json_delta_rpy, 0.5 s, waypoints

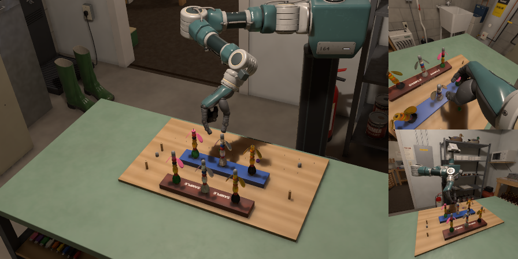R 539 -384 158, 44 11 -89, 24 -97 0, 16, tips 15 25 125, 15 68 125, 7 45 70, -9 40 62, -21 39 56. Base. Camera 1659 -248 1054, -77 -14 -62, -13 99 -6

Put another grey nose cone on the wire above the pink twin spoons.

{"arm": {"position": {"x": -48.0, "y": -83.7, "z": -43.2}, "rotation": {"roll": -1.4, "pitch": 5.0, "yaw": -2.6}, "thumb": {"thumb_x": 0.2, "thumb_y": -0.5, "thumb_z": 0.0}, "index": {"index_x": -0.2, "index_y": 0.2, "index_z": 0.0}, "middle": {"middle_x": -1.0, "middle_y": -0.2, "middle_z": 2.3}, "ring": {"ring_x": -0.6, "ring_y": -0.1, "ring_z": 3.6}, "little": {"little_x": -0.2, "little_y": 0.0, "little_z": 2.9}}, "base": {"forward": -0.2, "left": -0.6, "turn_left": 0.0}}
